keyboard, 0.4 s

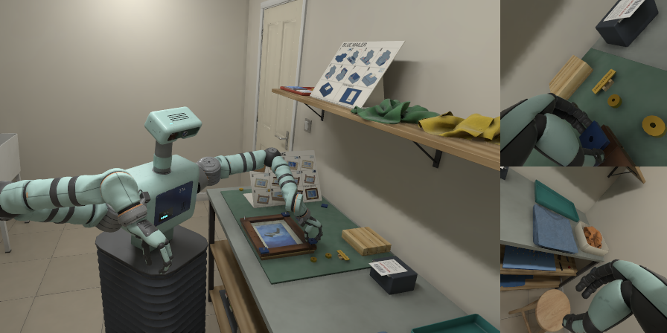R -195 482 659, 0 100 0, 86 0 -51, 33, tips 13 17 105, 20 62 105, 6 62 105. L 303 734 1226, 0 100 2, -95 1 -30, 29, tips 12 -15 104, 20 -57 105, 5 -57 105. Base. Camera 1635, 2 33 95, 100 -5 0

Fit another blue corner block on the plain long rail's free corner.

R> x1 L> a1 f10 x15
